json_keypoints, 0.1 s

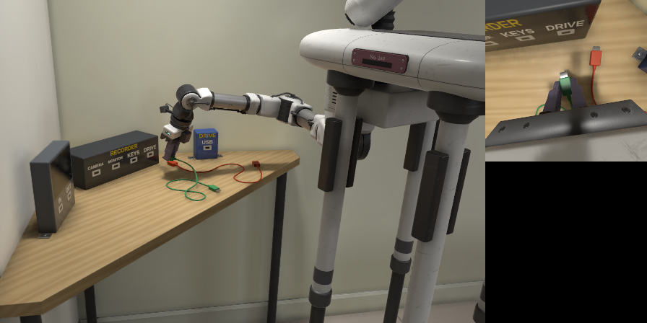R 735 309 66, 31 16 -94, 51 -86 2, 19. Base. Camera -597 885 559, 79 -52 -33, -53 -84 4
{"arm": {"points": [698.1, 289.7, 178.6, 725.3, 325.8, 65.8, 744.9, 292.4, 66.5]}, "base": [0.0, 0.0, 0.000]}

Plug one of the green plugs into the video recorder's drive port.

{"arm": {"points": [718.6, 294.4, 169.6, 753.3, 319.0, 57.0, 761.6, 300.8, 57.3]}}
